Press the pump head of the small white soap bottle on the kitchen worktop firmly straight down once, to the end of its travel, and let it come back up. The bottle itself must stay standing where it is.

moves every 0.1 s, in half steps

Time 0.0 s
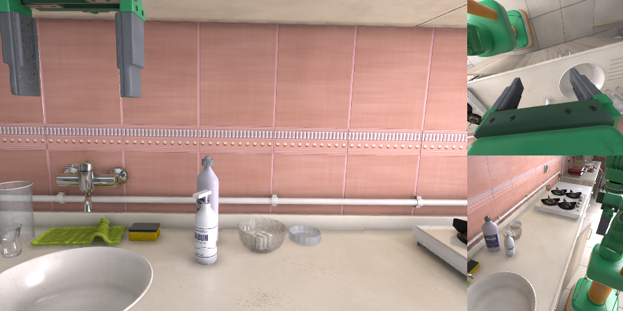C509 R464500326500600500400500506094e528435305

hold
R501504510
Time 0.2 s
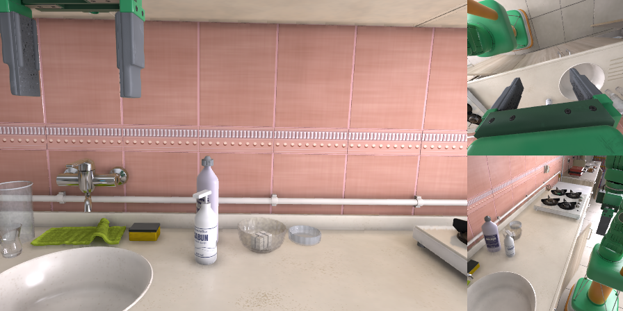C509 R464500326501600500400501506094e528435305

R499512524496500501500
R498524541493500501500
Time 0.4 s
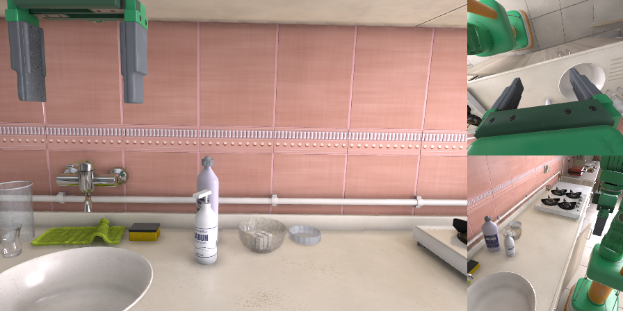C509 R464501329500600499400500505094e527436307

R500536558492500499500
R501548570494500500500
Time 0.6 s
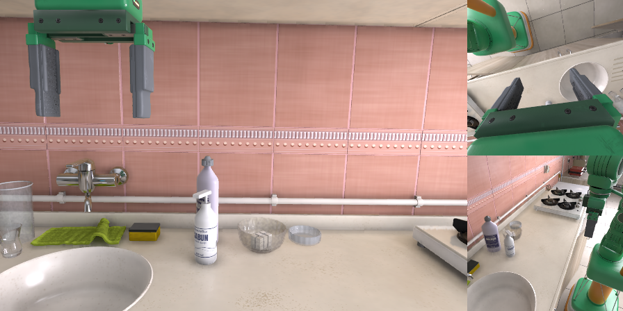C509 R463506337501600494400501505094e526437313

R502556577497500500500
R506562581
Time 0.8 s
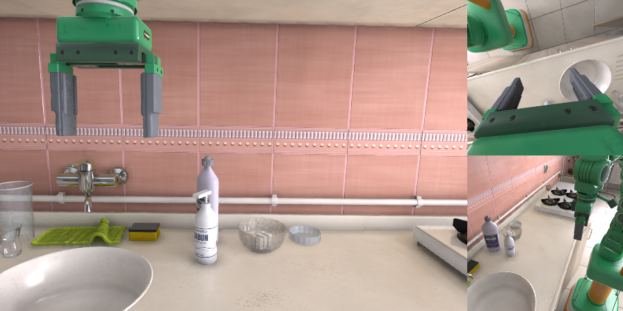C509 R464511344501600494400501505094e525440319

R509566582503500500460
R509566582506500500460e497528552
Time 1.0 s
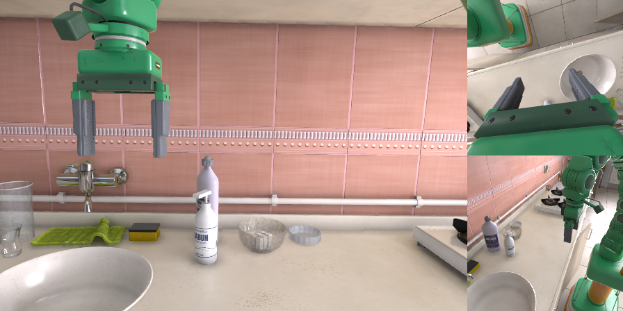C509 R465520355501600494400501506083e524443325

R512566582506500500460
R512566582507500499460
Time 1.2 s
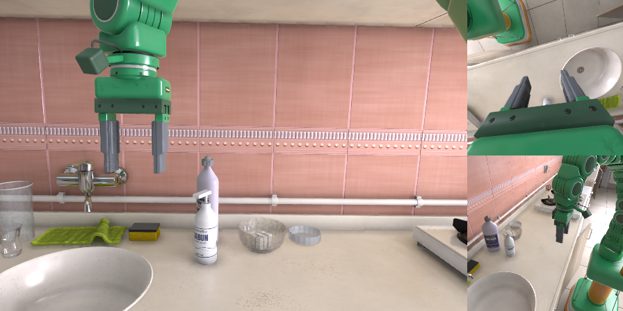C509 R466526361501600495400501505061e524446332

R513564583508500501460
R516554586508500501460
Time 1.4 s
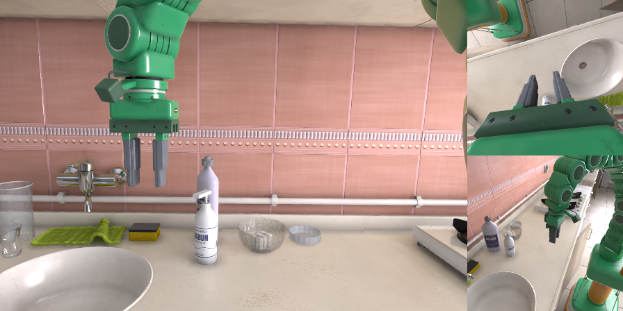C509 R468535373501600498400501505025e523449337

R515546592506500500468
R516536596
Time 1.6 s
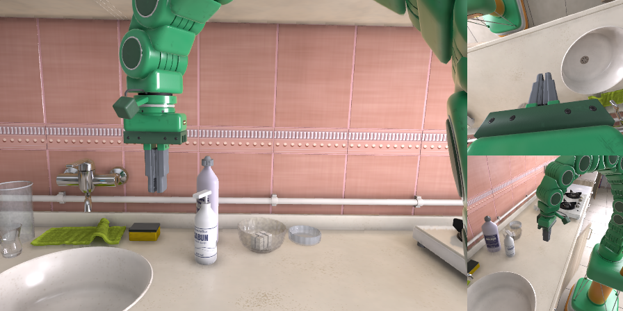C509 R469538380501600499400501505004e522452343

R519524602503500500500
R521514602
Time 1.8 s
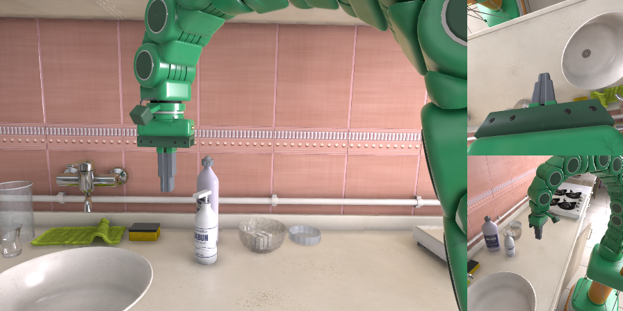C509 R471541392501600499400501505000e521455350

R523510601
R521506602
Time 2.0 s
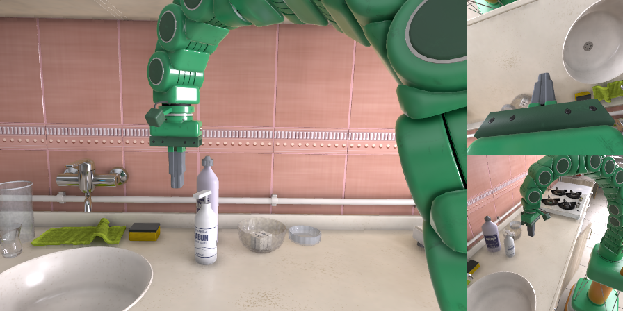C509 R474543406501600499400501505000e521458357

R521504602
R523504604
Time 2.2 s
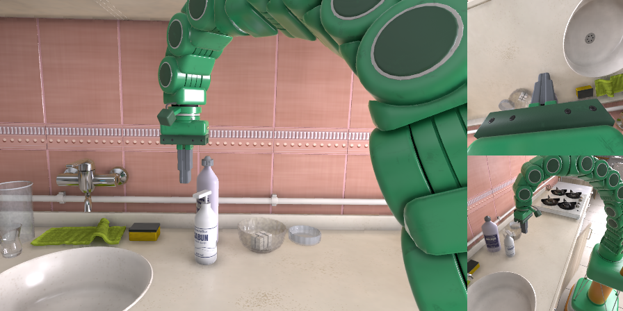C509 R476543417501600499400501505000e519462364

R524504603
R523500596
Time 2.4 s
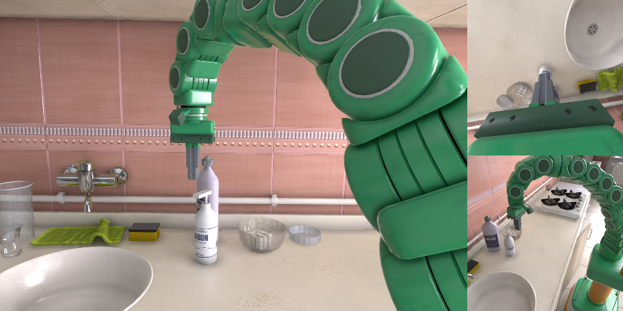C509 R479543428501600499400501505000e518465371

R520504588501500502500
R519502575e478544548
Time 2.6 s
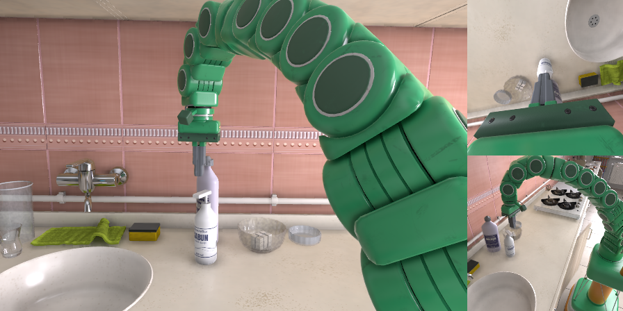C509 R481544437500600499400500505000e516470378

R518502564e476542539
R510500549
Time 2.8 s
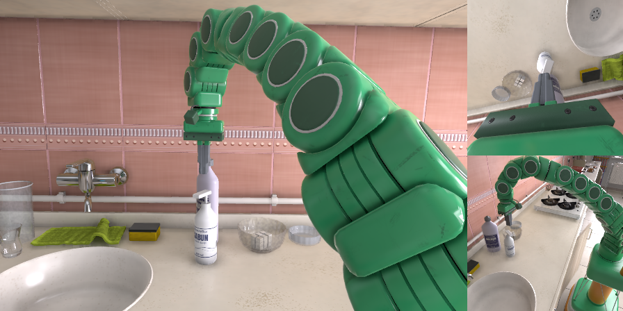C509 R483544442499600499400499505000e513475382

R509502535
R504500520
